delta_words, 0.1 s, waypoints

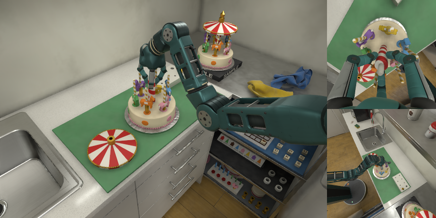R -36 473 692, -7 99 13, 87 13 -48, 22, tips 0 -18 152, 18 10 152, -17 10 152. Base. Camera 654, 2 66 75, 100 -2 0

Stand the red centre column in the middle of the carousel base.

R down 1 tipleft 1 open 3t500499500i502501500m499501500 B499500500
